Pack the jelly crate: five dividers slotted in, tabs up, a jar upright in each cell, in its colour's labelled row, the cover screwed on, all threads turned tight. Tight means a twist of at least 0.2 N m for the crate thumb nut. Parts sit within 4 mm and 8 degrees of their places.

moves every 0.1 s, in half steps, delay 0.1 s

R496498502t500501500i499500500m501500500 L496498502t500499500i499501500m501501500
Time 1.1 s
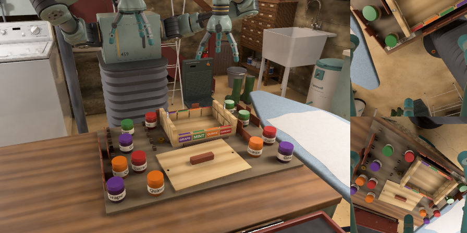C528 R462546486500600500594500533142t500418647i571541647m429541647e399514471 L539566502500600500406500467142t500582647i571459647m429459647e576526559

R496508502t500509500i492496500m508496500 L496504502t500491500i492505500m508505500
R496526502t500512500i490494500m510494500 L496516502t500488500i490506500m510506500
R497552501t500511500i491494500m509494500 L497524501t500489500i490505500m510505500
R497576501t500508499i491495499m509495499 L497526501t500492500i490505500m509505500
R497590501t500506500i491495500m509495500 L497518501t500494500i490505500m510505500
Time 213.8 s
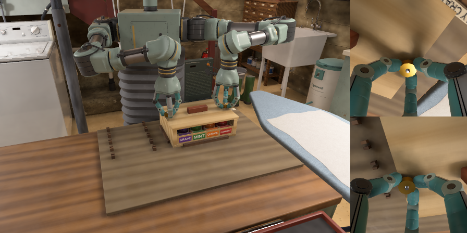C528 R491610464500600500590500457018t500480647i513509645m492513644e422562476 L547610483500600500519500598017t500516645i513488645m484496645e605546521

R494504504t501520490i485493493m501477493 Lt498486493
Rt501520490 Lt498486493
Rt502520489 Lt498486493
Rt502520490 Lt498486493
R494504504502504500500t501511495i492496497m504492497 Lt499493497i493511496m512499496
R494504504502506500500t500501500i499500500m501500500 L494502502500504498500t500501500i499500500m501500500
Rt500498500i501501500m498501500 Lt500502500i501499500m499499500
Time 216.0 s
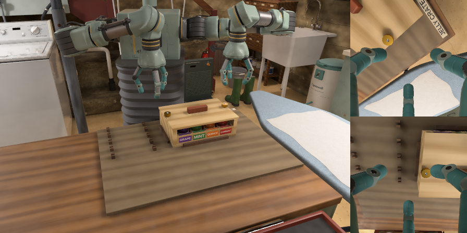C528 R477586467500600500599500486071t500457647i538522647m462522646e409544475 L556586493500600500484500599071t500543647i538478647m463478647e610541535

R468472507500478500500e472474507 L517470523500478498500
R482482505500488500500e486484504 L508482512
Re498498500 L502492506502496498500
hold
L498498502500500500500
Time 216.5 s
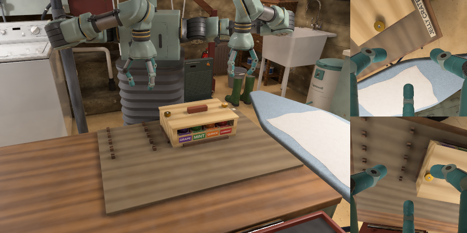C528 R471580468500600500600500503071t500457647i538522647m463522646e403539476 L560580498500600500468500595070t500543647i538478647m463478647e611542540

hold
hold
R498498504
hold
hold
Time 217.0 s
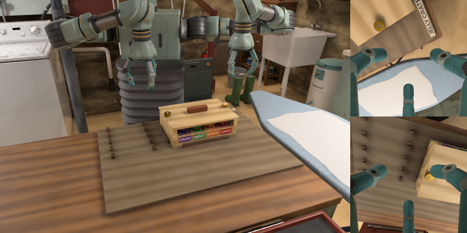C528 R471580468500600500600500503071t500457647i538522647m463522646e403540476 L560580498500600500468500595070t500543647i538478647m463478647e611542541

hold
hold
hold
hold
hold
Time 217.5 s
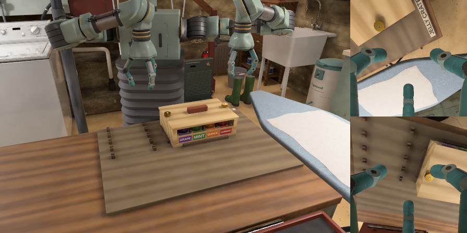C528 R471581468500600500600500503071t500457647i538522647m463522646e403540476 L560580498500600500468500595070t500543647i538478647m463478647e611541541

done
